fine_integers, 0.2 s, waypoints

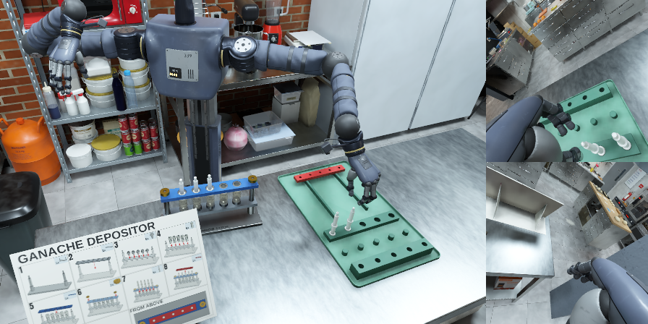R 379 -270 402, 0 0 -100, 100 0 0, 96, tips 15 -12 123, 21 106 124, 4 106 125, -13 107 122, -28 104 102. L 474 659 164, -1 0 -100, -69 -72 1, 25, tips 15 -27 124, 24 -67 125, 6 -67 125, -10 -40 66, -21 -39 60. Base. Camera 1350 443 914, -79 -13 -60, -18 98 2
37887,-26981,40196,-22211,-22214,-1,9600,1494,-1206,12305,2111,10567,12423,395,10634,12532,-1255,10671,12162,-2816,10437,10222,47366,65864,16428,29071,-11731,-72,2514,1542,-2665,12404,2357,-6701,12545,629,-6658,12516,-976,-4034,6597,-2141,-3882,5959,0,0,0

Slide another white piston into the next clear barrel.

37913,-27039,40172,-22209,-22212,2,9600,1492,-1200,12307,2112,10562,12425,393,10631,12533,-1256,10666,12164,-2816,10434,10224,47376,65841,15388,29163,-11647,57,2492,1550,-2660,12405,2353,-6741,12543,624,-6694,12511,-976,-4034,6513,-2121,-3877,5966,-11,1,0
